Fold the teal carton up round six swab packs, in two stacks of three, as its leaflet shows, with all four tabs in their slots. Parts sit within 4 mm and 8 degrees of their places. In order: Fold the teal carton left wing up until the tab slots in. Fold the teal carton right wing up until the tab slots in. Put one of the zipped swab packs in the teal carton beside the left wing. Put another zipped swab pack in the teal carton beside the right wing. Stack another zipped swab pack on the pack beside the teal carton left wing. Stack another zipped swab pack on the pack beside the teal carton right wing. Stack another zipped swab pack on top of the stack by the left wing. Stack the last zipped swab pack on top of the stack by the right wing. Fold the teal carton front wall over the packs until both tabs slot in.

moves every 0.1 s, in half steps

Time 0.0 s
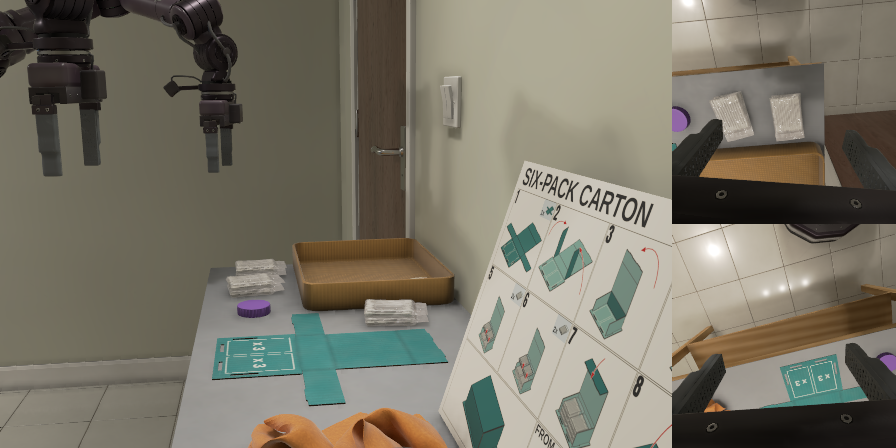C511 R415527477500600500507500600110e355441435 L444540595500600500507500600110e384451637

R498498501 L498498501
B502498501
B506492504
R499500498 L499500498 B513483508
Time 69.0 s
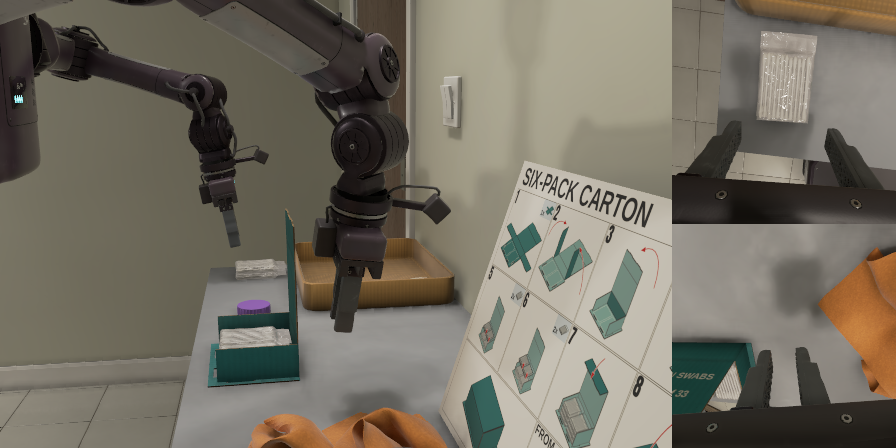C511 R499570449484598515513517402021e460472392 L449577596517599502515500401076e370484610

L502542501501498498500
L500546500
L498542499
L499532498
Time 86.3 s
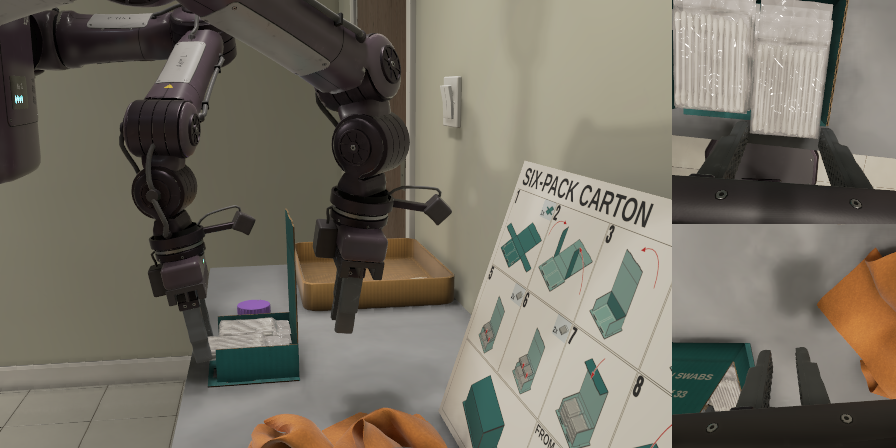C511 R500570449484598515513517402021e460472392 L454586473517598503514500401064e448481534

L473498515
L485498533500498500500
L493500542
L500500539
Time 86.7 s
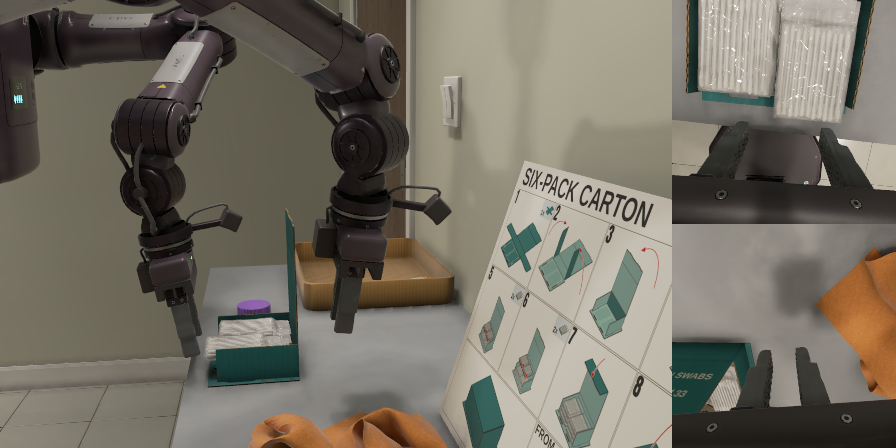C511 R500570449484598515513517402021e460472392 L450586478517598503514500401064e448481539

L512498524
L522498510
L522500504
L515500504
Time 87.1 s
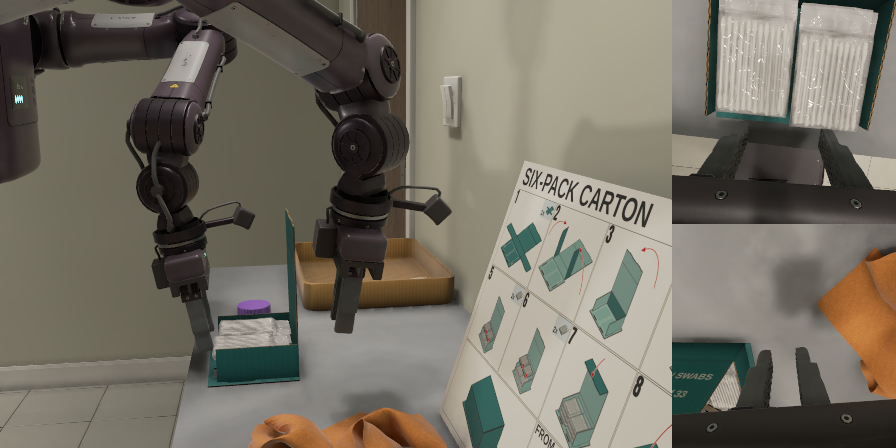C511 R500570449484598515513517402021e459472392 L454586481517598503514500401064e447480542

L507498504
L501498502
hold
hold
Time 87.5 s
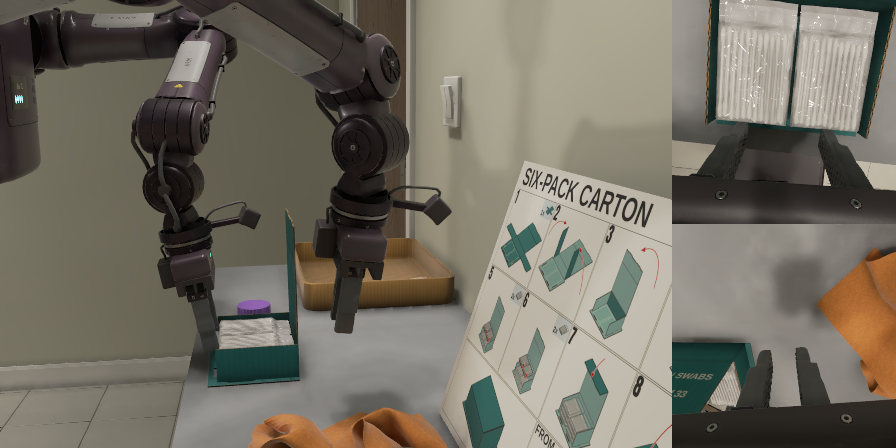C511 R500570449484598515513517402021e459472392 L456586482517598503514500401064e447480543

R492500523507498506500 L485480502e498484506
R485502548515494512500 L476460506500502500540e497468512
R480502565522494518500 L482442520500508500540
R478504575525494521500 L495432532504520501540
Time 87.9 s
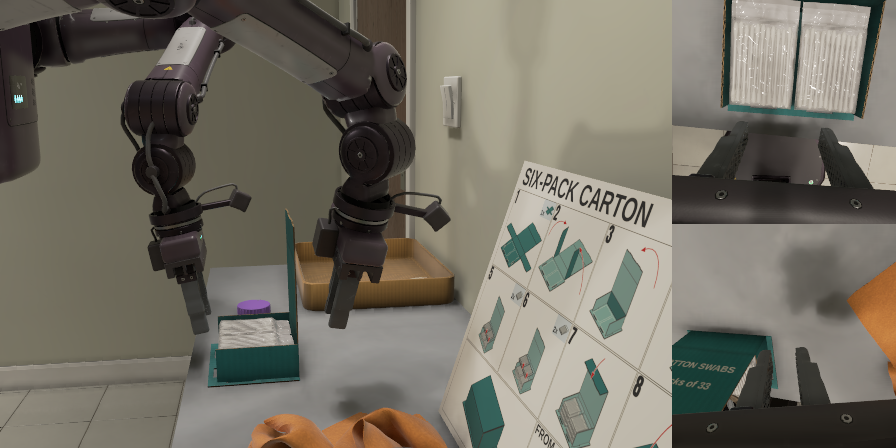C511 R498571455477595522515525404021e462474395 L453580483517598503513500401064e446474546

R476504582525492521500 L511432536508542500540
R474504580525492521500 L524436535513562499527
R477506579527492522500 L528438535515570500500
R478512575527492522500 L528438533515572500500
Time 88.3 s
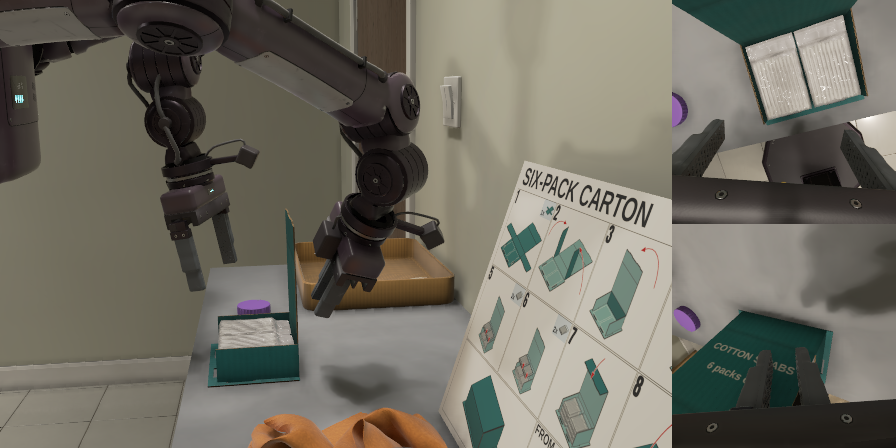C511 R492572475458582540513549414021e465482405 L457564491519598503470509405107e442461554

R477528568521496516500 L528440533515574500500
R477546562512498509500 L532440534515572500500e467448528
R478554550 L538442529512560501500
R482554535 L546442521508544500500
